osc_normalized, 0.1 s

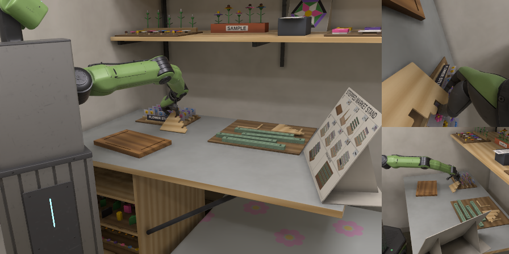R 442 -732 59, 32 -52 -79, 87 50 2, 20, tips 15 23 124, 15 72 125, 6 43 74, -10 41 66. Base. Camera -1167 144 559, 82 -50 -30, -53 -85 -3

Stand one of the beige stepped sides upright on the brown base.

[0.000, 0.000, 0.000, 0.000, 0.000, 0.000, 0.94, 0.003, 0.009, -0.003, 0.003, -0.007, -0.003, 0.000, 0.000, 0.000, 0.000, 0.000, 0.000, 0.000, 0.000, 0.000]
